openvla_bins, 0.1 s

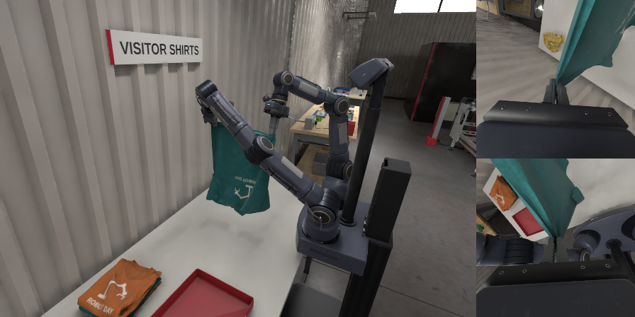R 147 -113 1097, -19 98 9, 75 9 65, 4. L -106 -167 1201, 7 44 90, -21 89 -41, 3. Base. Camera 889, 4 -92 -39

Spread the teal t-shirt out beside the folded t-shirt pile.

128 128 128 128 128 128 14 128 128 128 128 128 128 12 128 128 128
